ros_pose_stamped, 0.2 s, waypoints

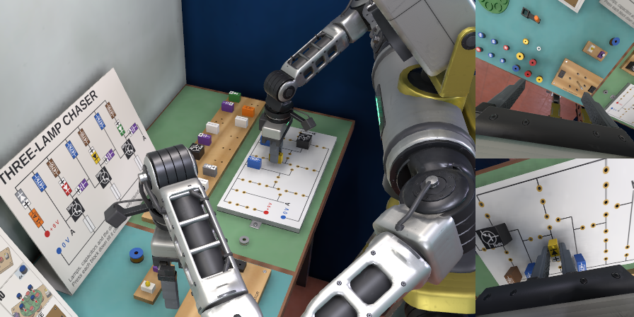R 281 -360 796, 0 0 -100, 25 97 0, 19. L 408 206 1007, 0 0 -100, 0 -100 0, 110. Base. Camera 256 757 1704, 8 -77 -64, -99 -12 1
right_pose: {position: {x: 0.2805, y: -0.3600, z: 0.7963}, orientation: {x: 0.126, y: 0.992, z: -0.001, w: 0.000}}
right_gripper: {position: 0.0194}
left_pose: {position: {x: 0.4080, y: 0.2058, z: 1.0066}, orientation: {x: 1.000, y: 0.000, z: -0.001, w: 0.000}}
left_gripper: {position: 0.1100}
base: {forward: 0.0000, left: 0.0000, turn_left: 0.000}

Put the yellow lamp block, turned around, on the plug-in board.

right_pose: {position: {x: 0.2813, y: -0.3599, z: 0.7972}, orientation: {x: 0.126, y: 0.992, z: 0.000, w: 0.000}}
right_gripper: {position: 0.0299}
left_pose: {position: {x: 0.4079, y: 0.2058, z: 1.0064}, orientation: {x: 1.000, y: 0.000, z: 0.000, w: 0.000}}
